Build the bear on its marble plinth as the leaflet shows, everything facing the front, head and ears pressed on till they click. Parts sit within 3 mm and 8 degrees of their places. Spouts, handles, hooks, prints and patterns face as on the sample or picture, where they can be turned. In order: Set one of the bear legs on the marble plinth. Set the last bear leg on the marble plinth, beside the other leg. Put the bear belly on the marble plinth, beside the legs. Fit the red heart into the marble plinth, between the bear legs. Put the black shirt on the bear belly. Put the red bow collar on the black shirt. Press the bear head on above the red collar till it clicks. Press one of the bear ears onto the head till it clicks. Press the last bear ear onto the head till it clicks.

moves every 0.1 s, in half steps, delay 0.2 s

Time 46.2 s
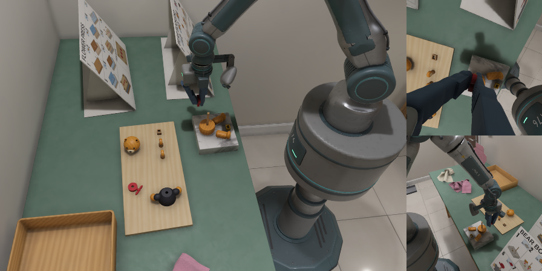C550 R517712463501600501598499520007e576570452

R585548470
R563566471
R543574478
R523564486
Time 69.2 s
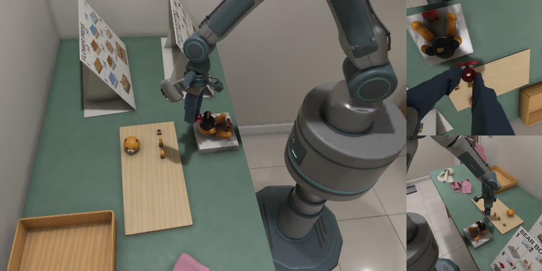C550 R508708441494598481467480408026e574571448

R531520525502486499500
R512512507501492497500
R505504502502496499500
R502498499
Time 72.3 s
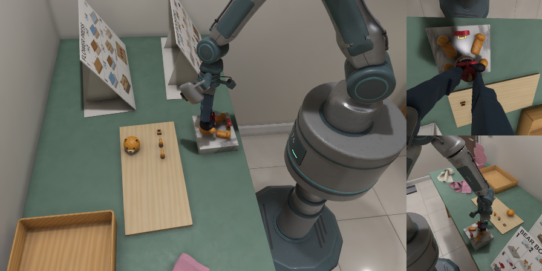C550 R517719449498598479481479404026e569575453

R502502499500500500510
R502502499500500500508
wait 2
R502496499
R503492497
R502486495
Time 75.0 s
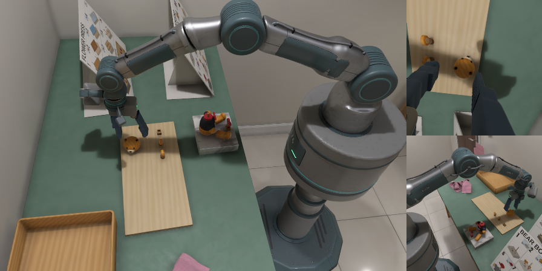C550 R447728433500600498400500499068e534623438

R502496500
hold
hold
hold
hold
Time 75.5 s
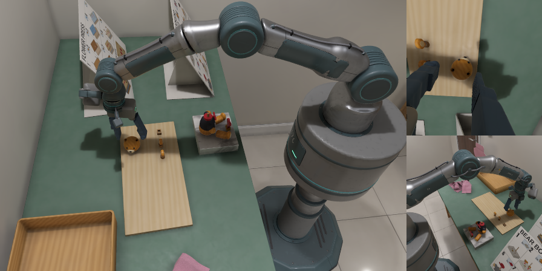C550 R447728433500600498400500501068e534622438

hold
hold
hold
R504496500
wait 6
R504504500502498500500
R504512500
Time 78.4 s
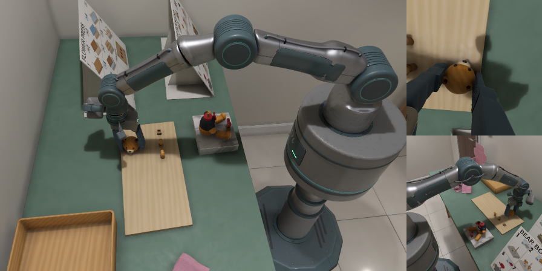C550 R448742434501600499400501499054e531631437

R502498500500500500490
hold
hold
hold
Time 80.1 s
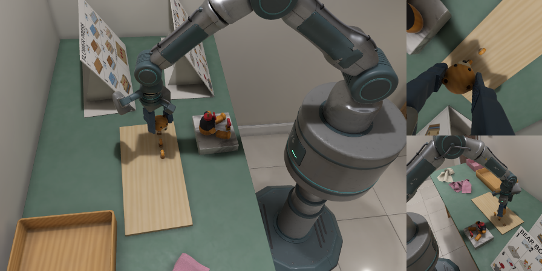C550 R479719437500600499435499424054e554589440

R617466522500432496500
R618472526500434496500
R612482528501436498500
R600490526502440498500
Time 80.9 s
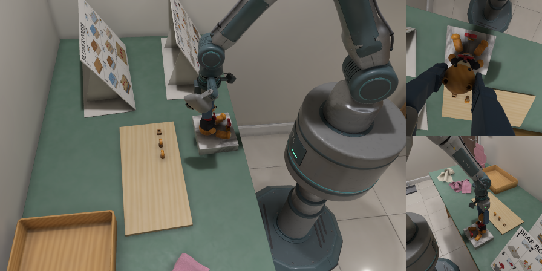C550 R520711445503600500516499401054e575570443

hold
R504496501
hold
hold
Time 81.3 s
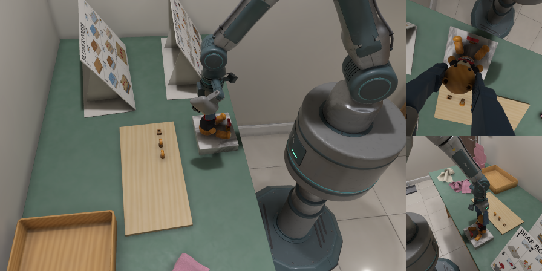C550 R521712445503600500520499402054e575570443

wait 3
R500500500
R500504500
R500506500
R502508500
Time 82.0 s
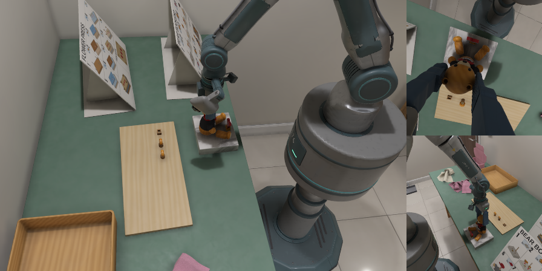C550 R520712445503600500520499402054e575570443

R502510500
R502510498
R502508498
hold
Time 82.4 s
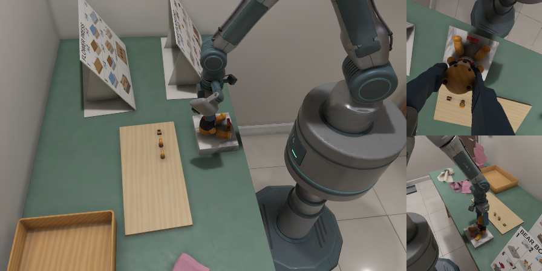C550 R520714445503600500520499402054e573572443

hold
hold
R502506500
R502512500
R500516500
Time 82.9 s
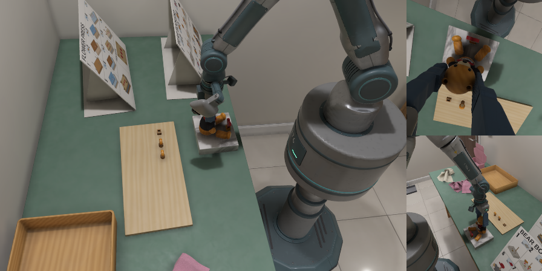C550 R521715445503600500520500402054e573572443

R500518500
R500520500
R500520500
R500524500
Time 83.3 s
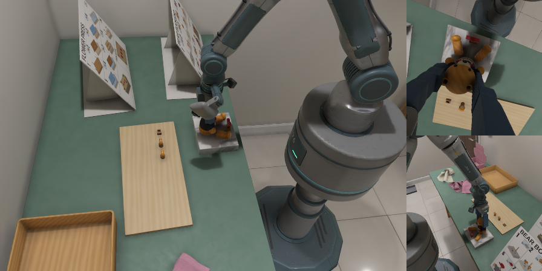C550 R521717445503600501520501402054e571573443

R500528500
hold
hold
hold
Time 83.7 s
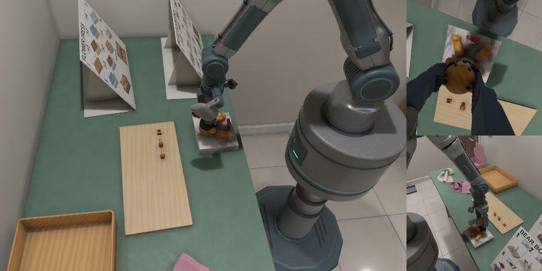C550 R521717445502600503519502402054e571573443

R502516498
R502506498
R502498498
R502494498
hold
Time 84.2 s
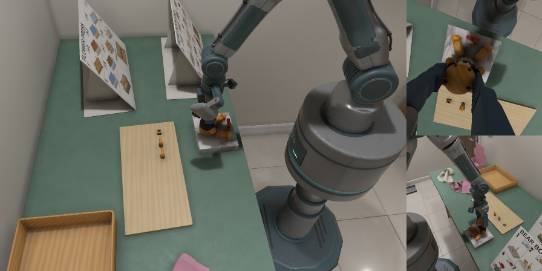C550 R521717445503600501520501402054e571573443

R500494500
hold
hold
R500494500500498502510
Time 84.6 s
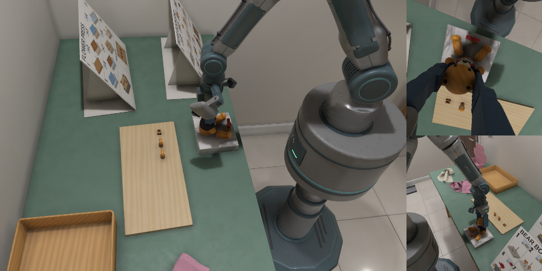C550 R521717445504600500520499402054e571573444

hold
hold
hold
R502498500
hold
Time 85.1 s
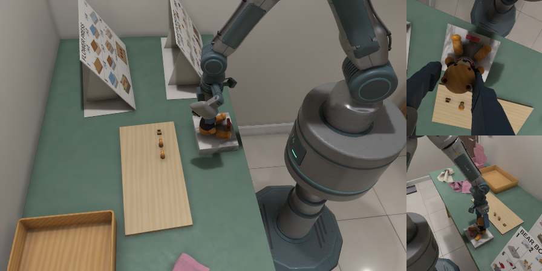C550 R520717445503600500521499402064e572572444

R502496498
R502492498
R503480496
R502464498
R502456498500496500500
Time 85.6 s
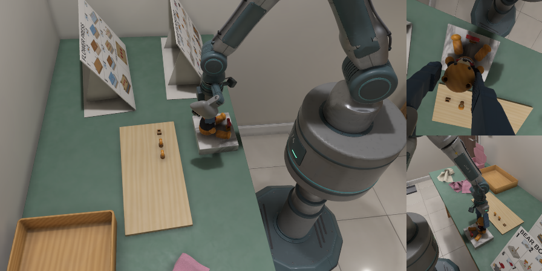C550 R520715445503600500521499402064e573572443

R502462498500488500500
R498476491500472498500
R488488481499452498500
R469502464498438499500
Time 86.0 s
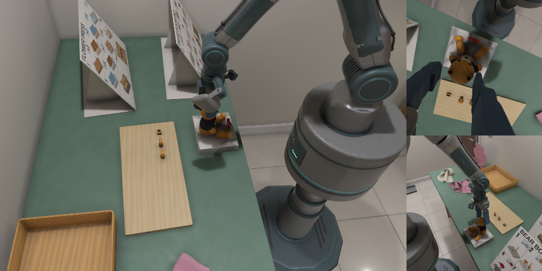C550 R520708444503600500529499404064e578569443

R450516452498432499500
R433530448498430499500
R419540455498430499500
R410546465497430500500
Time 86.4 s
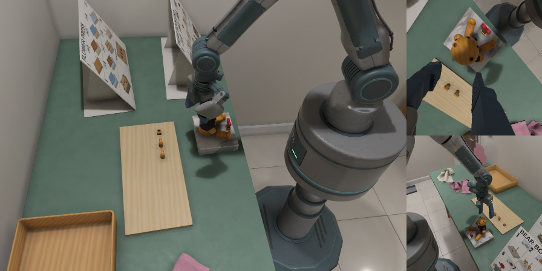C550 R511711436504600500568497427064e570574439

R410548473497432500500
R416544470497432499460
R428540461499430498460
R444534457500432500460
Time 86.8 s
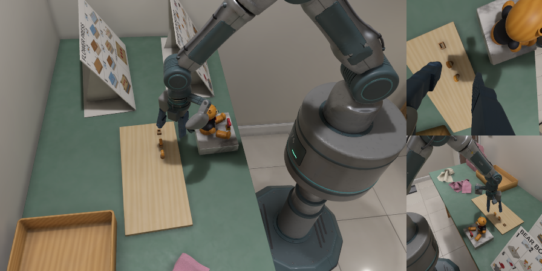C550 R493721429506600501594495467064e556587435

R465530462500436500500
R482522476498448500477
R494514490498462500500
R500508500500478500500
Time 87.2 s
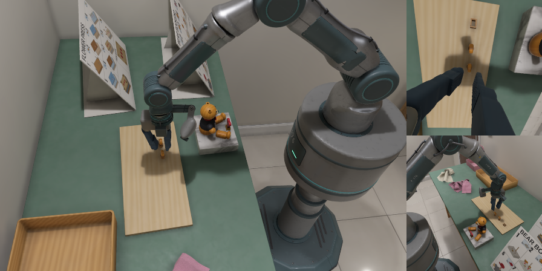C550 R485728422506600503599493511023e549596430

R502502502500490502500
hold
hold
hold
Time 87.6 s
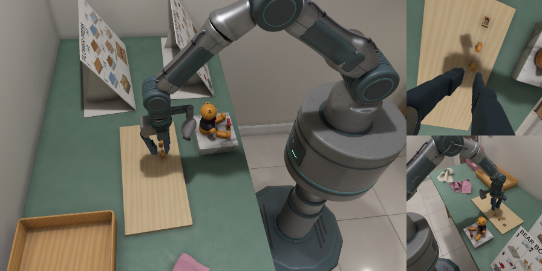C550 R484729422506600503598494521022e548597430

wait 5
R502504500498502498500
R504512501
R504526503498502498500
R504534503
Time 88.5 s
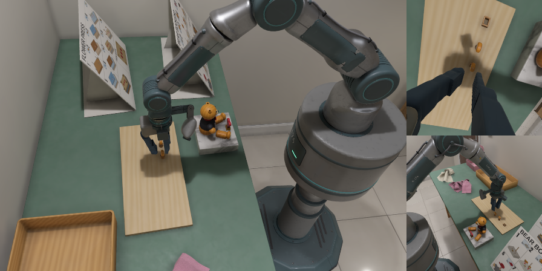C550 R484730422506600502598493520022e547598430

R502536500498500500500
R502534500
R502526500
R500516500
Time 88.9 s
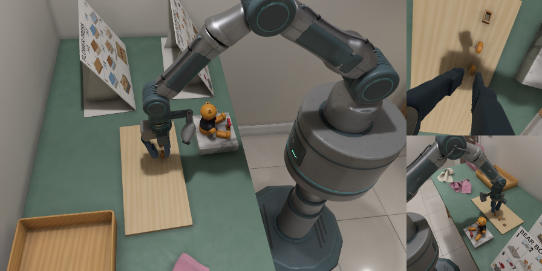C550 R484737422507600501598493520022e544602430

hold
R500500500
hold
R502496500500500500478
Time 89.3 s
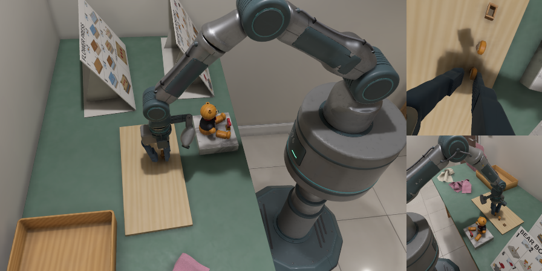C550 R484740422507600501598493520022e543604430

R502496500
hold
hold
hold
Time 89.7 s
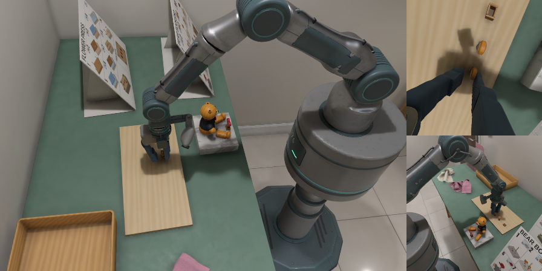C550 R484740422507600501598493520018e543604430

hold
hold
hold
R502486500
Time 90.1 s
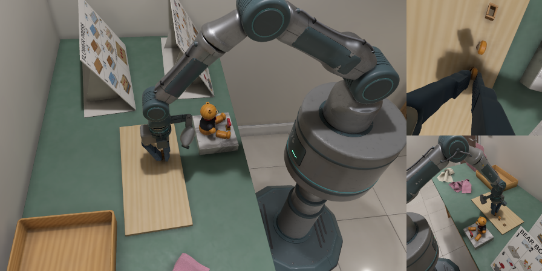C550 R484740422507600501598493520008e543604430

R502474500
R504460501
R512452504
R527432512
R544416520
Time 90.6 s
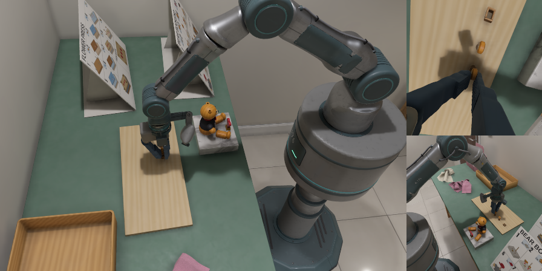C550 R484735422507600501598493520008e546599430

R559408528502500500500
R568410534
R573418539
R578426546
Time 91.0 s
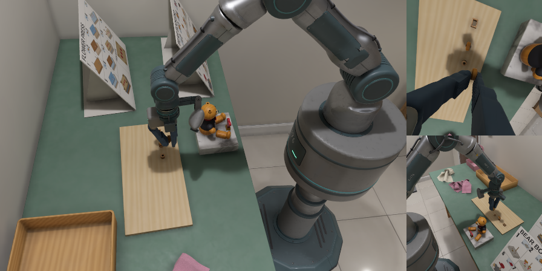C550 R493719426506600502598494520008e558584433

R583438553
R587450557
R583466557502500498500
R571482551
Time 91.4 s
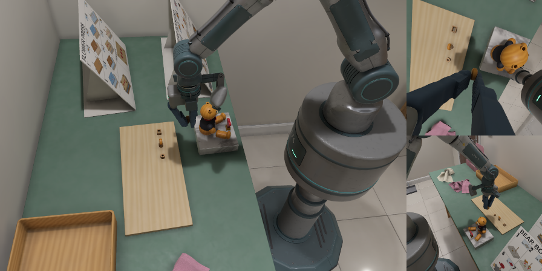C550 R509705435506600502598494520008e574571439

R549498536
R529508520
R513508508
hold
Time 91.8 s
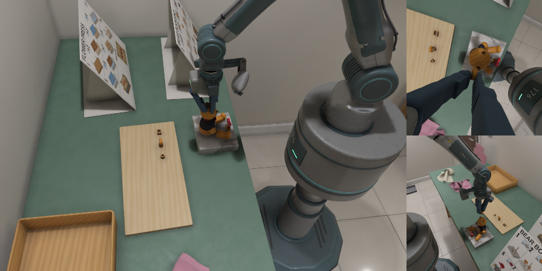C550 R521702444506600502598493520008e581567442

R504498501
hold
hold
hold
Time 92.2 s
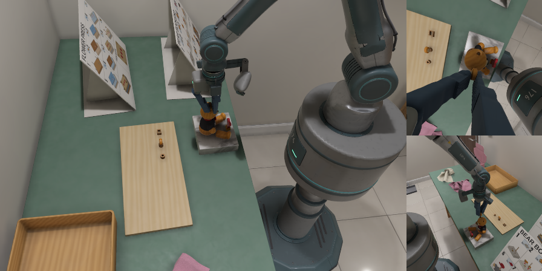C550 R522703444507600503598493520008e581567442

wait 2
R502500500498502500500
R502502502498504498500
R502506502
R502508500
R502510500
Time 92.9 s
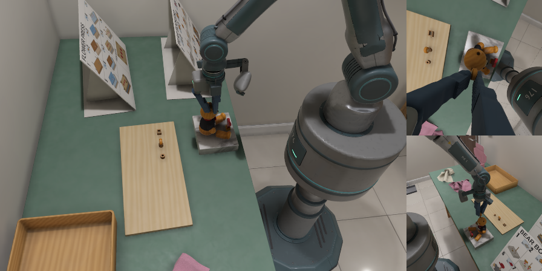C550 R522704445508600502598492518008e580568443

R502512500
R502514500
R502520500
R502516500
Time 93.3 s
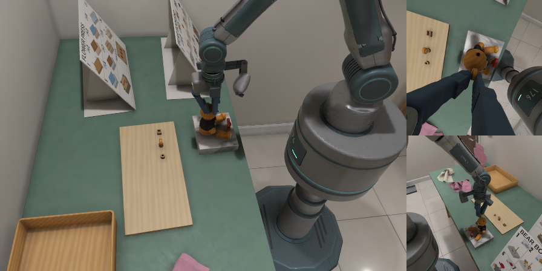C550 R522706445508600502598492518008e578569443

R502520502
R502526502498500500500
R502528502
R502530504
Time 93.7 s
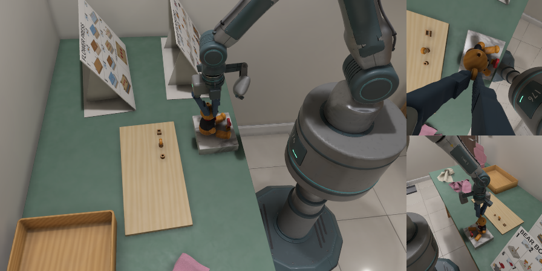C550 R522707444507600502598492518008e577569442

hold
hold
R503516504
R503506504
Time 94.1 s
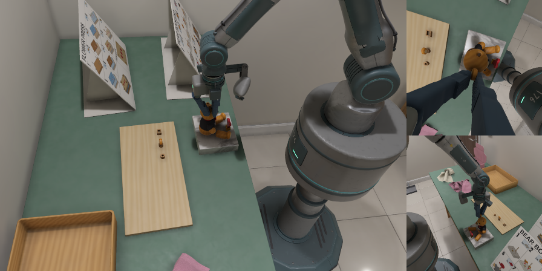C550 R522707444506600502598493518008e577569442

R503498504
R504494504
hold
R504494502
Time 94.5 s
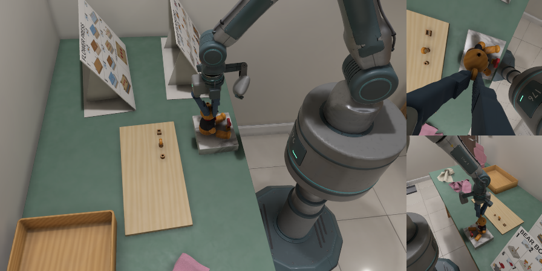C550 R522707444508600501598492518008e578569443

hold
hold
R504494502502500500510
hold
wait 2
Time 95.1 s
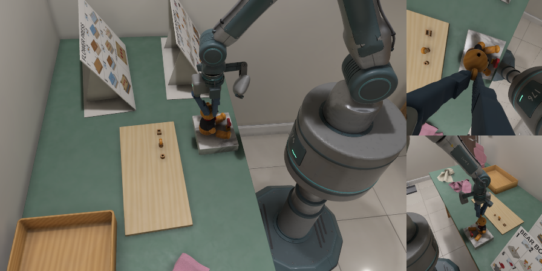C550 R522707445507600501598493518012e578568443

hold
R504494500
R504484500
R504470500
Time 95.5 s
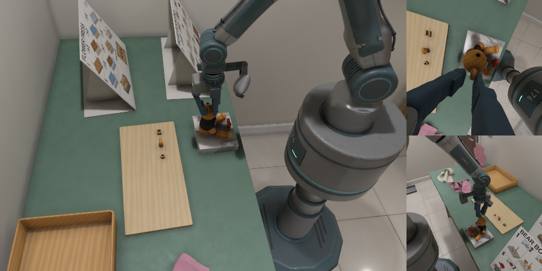C550 R522706445508600501598492518018e579568443

R500464498
R494464497
R474472495
R445482490
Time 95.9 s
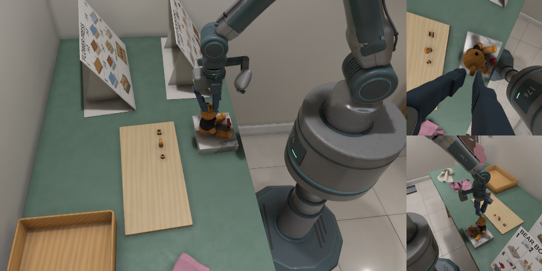C550 R522700445507600502598492518018e583566443

R419498485500498500500
R406518481
R403540483500498500500
R407556487
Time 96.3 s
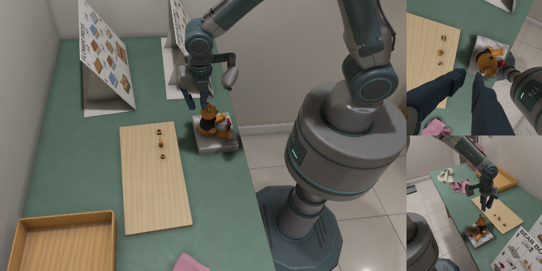C550 R507700442508600502598492519018e574571441

R412566492500498502504
R420574495
R432578498
R446580499
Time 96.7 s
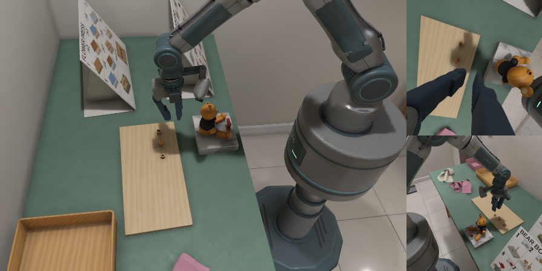C550 R489712440509600502598491520022e557586440

R466570502
R484554502
R496532503500498502500
hold
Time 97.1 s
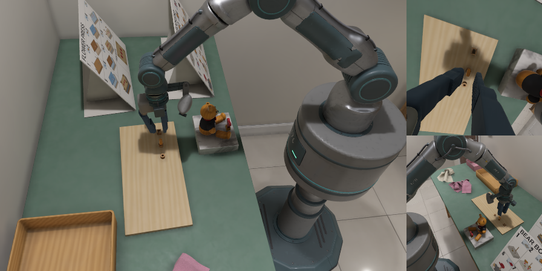C550 R481727440508600502598491520022e547598440

hold
hold
hold
hold
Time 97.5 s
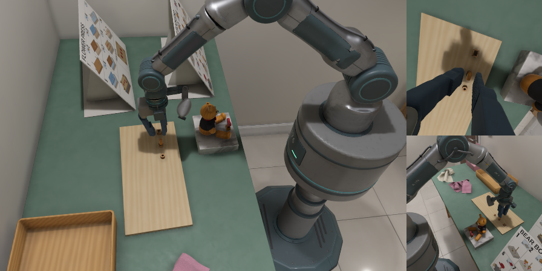C550 R481729441508600502598492521022e546599440

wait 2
R502504498500502502500
R502514498
R502526498
R502534500
R502538500
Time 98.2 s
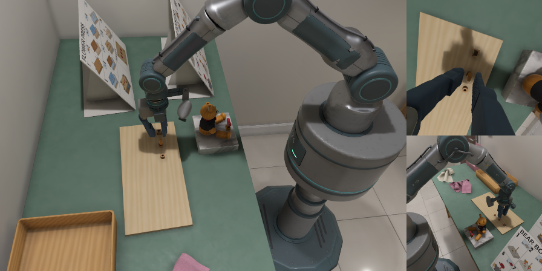C550 R481732440507600501598493520022e545600440

R502536500
R500526500
R498516500
hold
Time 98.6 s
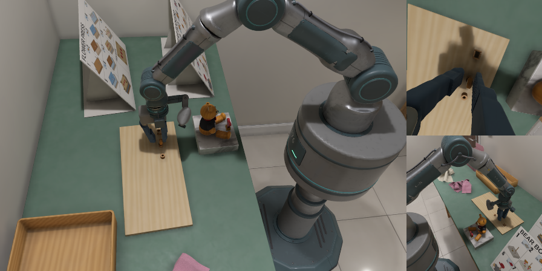C550 R481739440507600501598492520022e542605440

hold
hold
R502498498498500500478
hold
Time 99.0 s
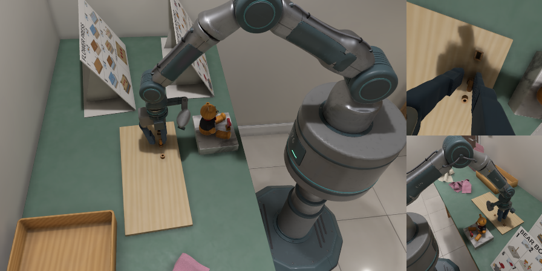C550 R480740440507600501598493520022e542606440

R502498500
hold
hold
hold
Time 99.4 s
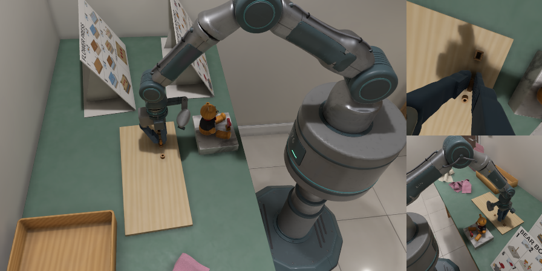C550 R480740440507600501598493520008e541606441

hold
hold
R502486500
R502472500
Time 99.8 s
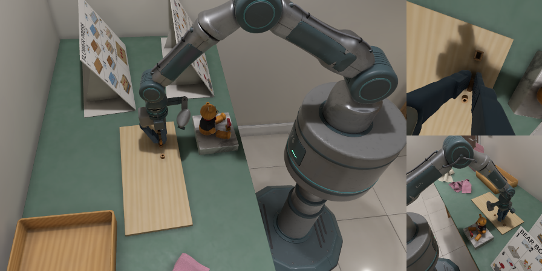C550 R480740440507600501598493520008e541606441

R504458501
R508448501
R521428511
R533410523
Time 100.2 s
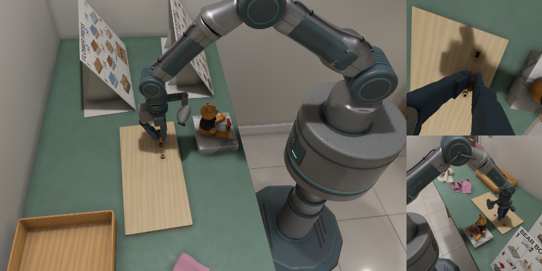C550 R481733440507600501598493520008e544601441

R546402536
R554404546502500498500
R564410550
R572418549
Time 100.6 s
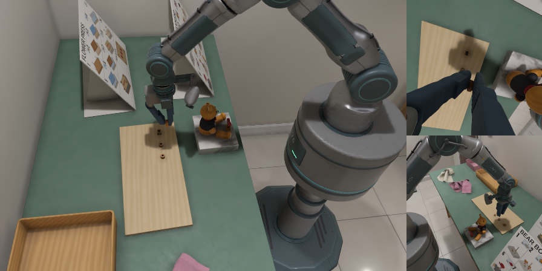C550 R489715447507600501598493520008e556587444

R586436547500502498500
R597454542
R600476534
R589490526
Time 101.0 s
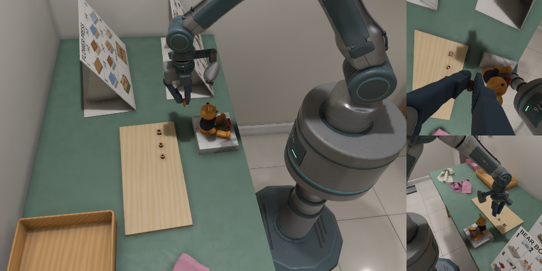C550 R505702456507600501598493519008e571573448

R566506517
R539512509
R518512502
hold
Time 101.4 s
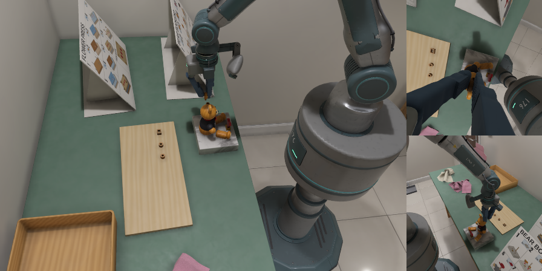C550 R518702460507600501598493519008e579569450

R504498499
hold
hold
hold
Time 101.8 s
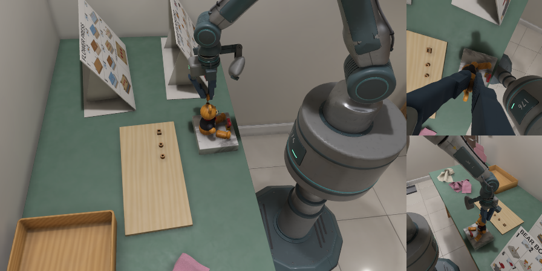C550 R519703460508600501598492519008e579569450

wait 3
R502500498502498498500
R502502496
R502506496500496498500
R502508498
R502510500
